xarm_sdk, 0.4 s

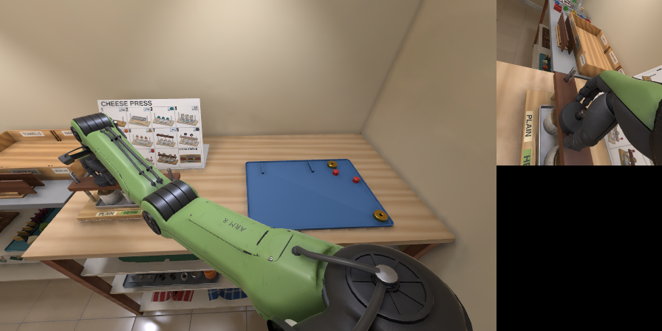R 740 52 1007, 0 0 -100, 92 40 0, 66, tips 15 5 125, 24 86 126, 6 86 125, -10 42 59. Base. Head -38 41. Camera 117 -52 1431, 59 -46 -66, -61 -79 0
arm.set_servo_cartesian([739.8, 52.3, 1007.4, 179.9, -0.1, 113.6])
arm.set_gripper_position(580)
arm.move_thumb(15.1, 5.2, 124.6)
arm.move_index(23.7, 85.8, 125.6)
arm.move_middle(6.1, 85.8, 125.0)
arm.move_ring(-9.8, 41.8, 59.2)
base.move(0.0, 0.0, 0.0)
head.move(-37.9, 41.3)

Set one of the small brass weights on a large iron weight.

arm.set_servo_cartesian([736.9, 37.2, 1044.4, 180.8, -0.5, 111.3])
arm.set_gripper_position(565)
arm.move_thumb(15.0, 6.9, 124.6)
arm.move_index(23.7, 86.5, 125.6)
arm.move_middle(6.1, 86.6, 125.0)
arm.move_ring(-9.8, 40.3, 65.5)
base.move(0.1, 0.0, 0.0)
head.move(-37.7, 41.3)
